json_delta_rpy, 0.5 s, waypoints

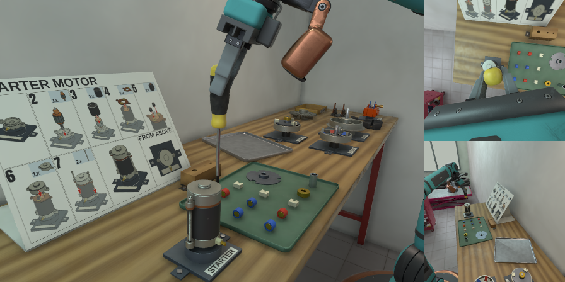R 537 390 290, 36 2 -93, 7 -100 0, 31. Camera 387 825 339, 34 -90 -29, -93 -36 3

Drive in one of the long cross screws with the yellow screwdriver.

{"arm": {"position": {"x": 0.2, "y": 0.7, "z": -0.3}, "rotation": {"roll": -1.2, "pitch": 20.5, "yaw": 0.0}, "grip": 0.27}}
